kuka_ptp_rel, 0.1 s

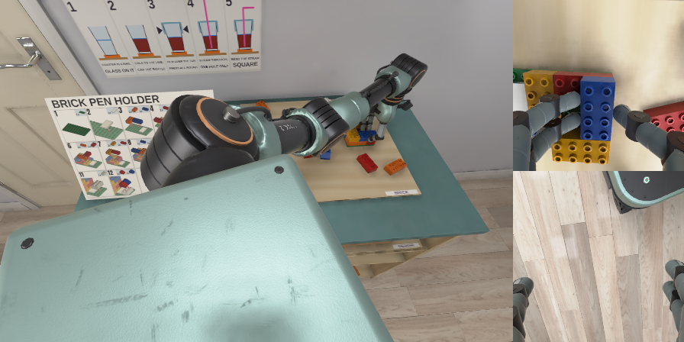R joints -27 19 100 17 -72 -67, 250 -332 608, 0 0 -100, 34 94 0, 126, tips 0 -75 146, 12 74 147, -12 74 147. L joints 51 24 43 13 -95 57, 620 473 857, 0 3 -100, -27 -96 -3, 31, tips 0 23 144, 12 -25 146, -12 -25 146. Torso joints 701. Base. Head 71 55. Camera 77 68 1451, 18 54 -82, 94 -33 0

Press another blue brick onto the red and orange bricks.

L: PTP_REL {A1 0.12, A2 0.25, A3 1.44, A4 0.15, A5 -1.56, A6 0.15}
L: GRIP(31.4)
